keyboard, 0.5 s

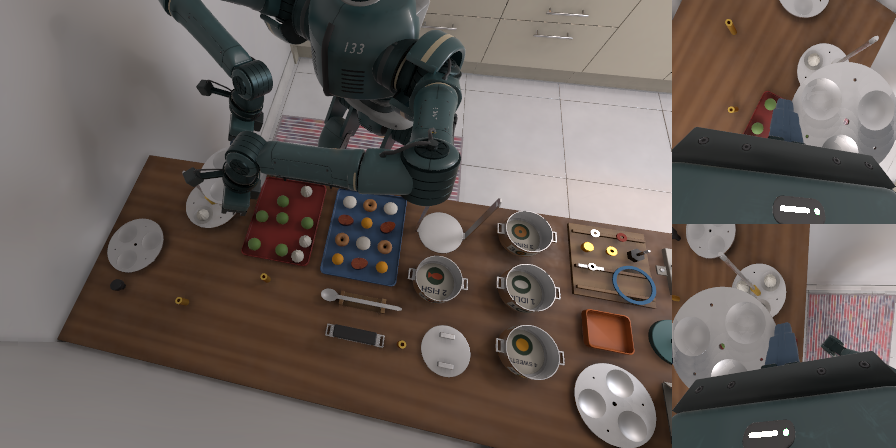R -290 616 480, -49 87 0, -4 -2 100, 0. L -280 615 298, -49 87 -5, -7 2 100, 0. Base. Camera 833, -5 93 37, 100 6 0

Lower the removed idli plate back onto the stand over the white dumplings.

R> a6 r7 w14 e2 z2 L> a10 r7 w13 e1
